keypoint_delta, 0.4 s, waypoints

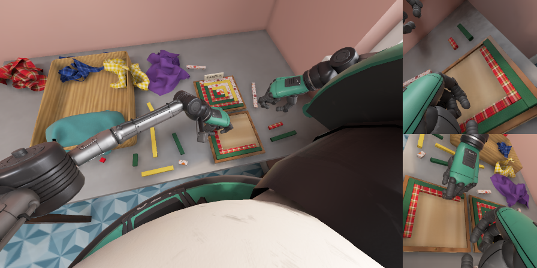R 249 471 342, 1 100 -1, -97 1 25, 9, tips 18 30 107, 18 65 108, 6 43 74, -10 40 66, -22 39 59. L 68 567 296, -2 100 -2, -97 -3 -24, 9, tips 17 -30 106, 17 -64 108, 7 -43 74, -10 -40 66, -21 -39 58. Base. Head -27 61. Camera 602, 1 89 46, 100 -2 0

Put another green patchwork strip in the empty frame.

R562541472491499477510500518t500500500i500500501m500500500l500500500 L448413484498500497505500505t500501500i500501500m500500500r500500500l500500501 B500500500 E500495
